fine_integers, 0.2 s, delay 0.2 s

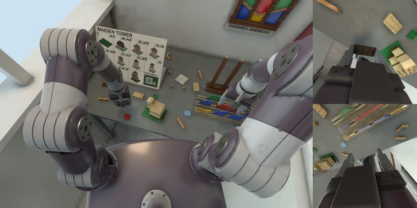R 281 -342 219, 1 -1 -100, -58 -82 0, 71. L 397 150 98, 1 1 -100, 12 -99 -1, 63. Base. Camera 6 -4 789, 47 -3 -88, -6 -100 0
28112,-34236,21928,29925,-9500,171,7053,39702,14962,9757,-31295,-1823,-130,6309,0,0,0

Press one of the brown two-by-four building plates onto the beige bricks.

28100,-34236,21937,29939,-9503,203,7053,37942,4804,14637,-29187,-11728,-74,5301,1,0,0
